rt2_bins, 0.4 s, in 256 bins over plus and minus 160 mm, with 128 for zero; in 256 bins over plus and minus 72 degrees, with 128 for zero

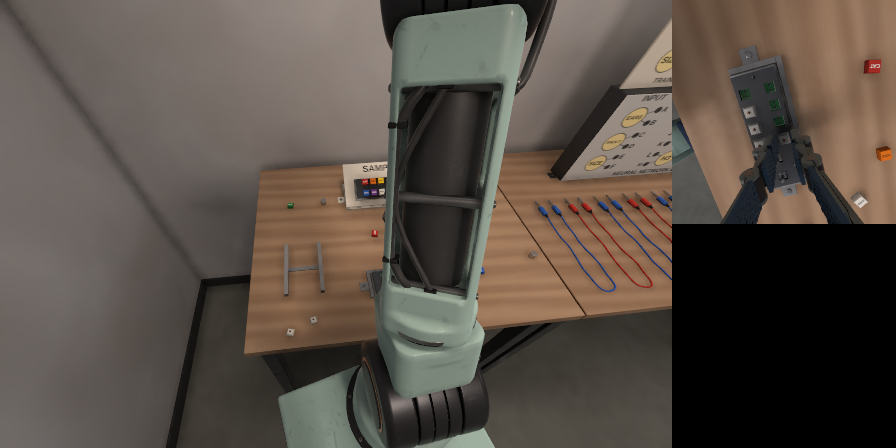R 286 -198 55, 1 0 -100, 97 -23 1, 19. Base. Camera -8 109 665, 61 -22 -77, -34 -94 0

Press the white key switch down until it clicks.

0 128 128 128 128 128 128 255 128 128 128
